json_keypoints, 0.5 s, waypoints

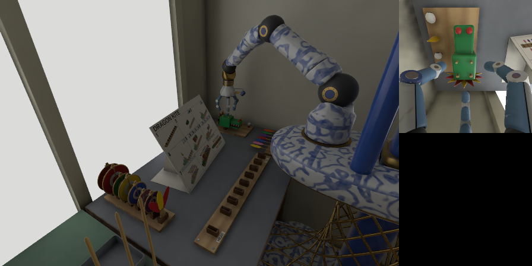R 597 -180 138, 3 0 -100, 39 92 1, 81, tips 0 -49 147, 42 24 147, -42 24 147. Base. Camera -22 799 592, 58 -67 -46, -77 -63 -4
{"arm": {"points": [593.5, -180.6, 257.5, 577.5, -226.8, 136.9, 617.0, -133.9, 138.3], "thumb": [0.0, -48.9, 146.7], "index": [41.8, 24.2, 146.7], "middle": [-41.8, 24.2, 146.7]}, "base": [0.0, 0.0, 0.000]}

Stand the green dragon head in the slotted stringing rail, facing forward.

{"arm": {"points": [599.2, -182.8, 209.7, 583.0, -229.3, 89.1, 622.7, -135.9, 90.5], "thumb": [0.0, -48.3, 146.8], "index": [42.2, 24.3, 145.9], "middle": [-42.2, 24.3, 145.9]}, "base": [0.1, 0.0, 0.000]}
